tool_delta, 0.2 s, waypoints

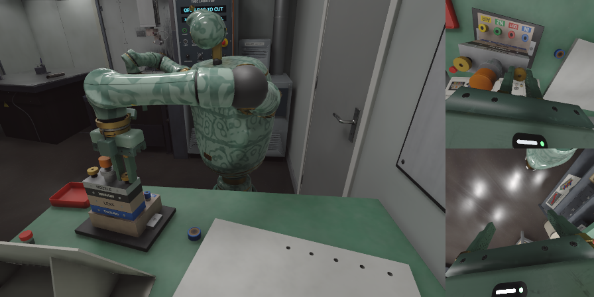R -409 311 1126, 0 100 0, 61 0 -79, 110. L -244 313 493, 0 100 0, 95 0 -31, 23. Base. Camera 497, -1 44 90, 100 2 0

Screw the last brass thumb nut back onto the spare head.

R500500500 L500500500500500505477 B500500500
